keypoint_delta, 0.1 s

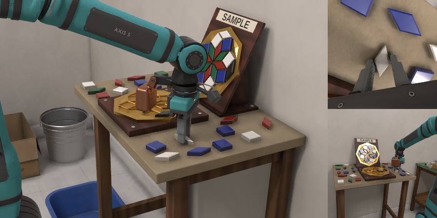R 62 559 1113, 0 100 0, -35 0 -94, 31. Camera 579, 1 40 92, 100 -1 0

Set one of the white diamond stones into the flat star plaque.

R500500501489500471510500528
